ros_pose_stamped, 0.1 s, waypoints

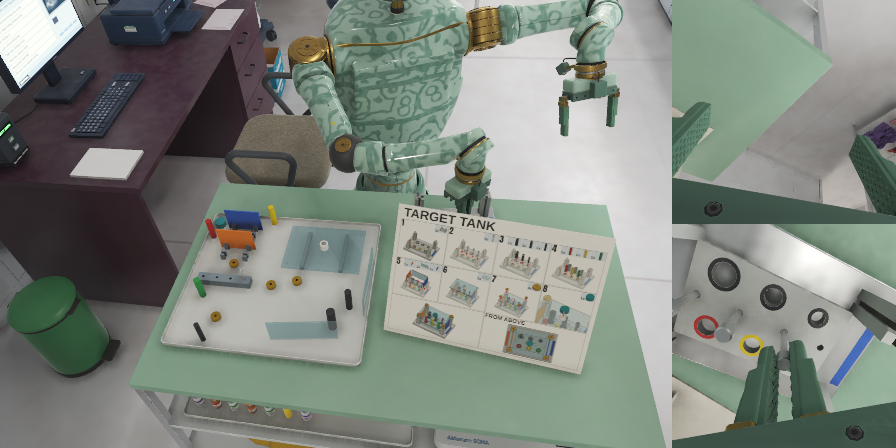R 487 54 85, 0 0 -100, -41 91 1, 11. L 428 378 231, 38 0 -92, 0 100 0, 110. Base. Camera 1342 -380 1056, -68 9 -73, 21 97 -8
right_pose: {position: {x: 0.4874, y: 0.0535, z: 0.0854}, orientation: {x: 0.209, y: -0.978, z: -0.002, w: 0.001}}
right_gripper: {position: 0.0107}
left_pose: {position: {x: 0.4280, y: 0.3783, z: 0.2309}, orientation: {x: -0.002, y: 0.981, z: -0.002, w: 0.196}}
left_gripper: {position: 0.1100}
base: {forward: 0.0000, left: 0.0000, turn_left: 0.000}

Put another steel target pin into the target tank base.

right_pose: {position: {x: 0.4873, y: 0.0536, z: 0.0835}, orientation: {x: 0.209, y: -0.978, z: -0.002, w: 0.000}}
right_gripper: {position: 0.0187}
left_pose: {position: {x: 0.4283, y: 0.3778, z: 0.2307}, orientation: {x: 0.001, y: 0.981, z: -0.001, w: 0.193}}
base: {forward: -0.0001, left: -0.0005, turn_left: 0.000}
